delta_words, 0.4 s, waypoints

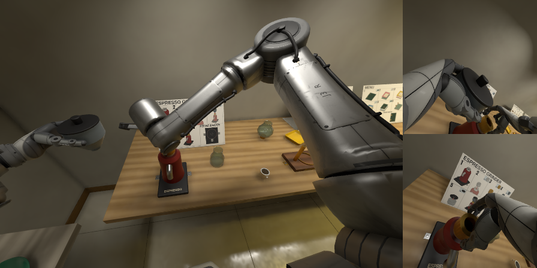R -141 389 404, -2 100 -1, 12 1 99, 71, tips 12 8 134, 26 95 135, 6 94 136, -11 43 71. L -382 272 350, 92 15 36, 36 0 -93, 98, tips 9 7 133, 25 -109 135, 7 -107 135, -11 -106 132. Base. Head -13 39. Camera 610, 0 63 77, 100 0 0

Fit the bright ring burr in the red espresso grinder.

R near 1 cw 37 tipright 1 close 11t501506500i500495500m500496500r500500500 L left 1 close 15t499457501i498522503m499518499r501505501 B500500500
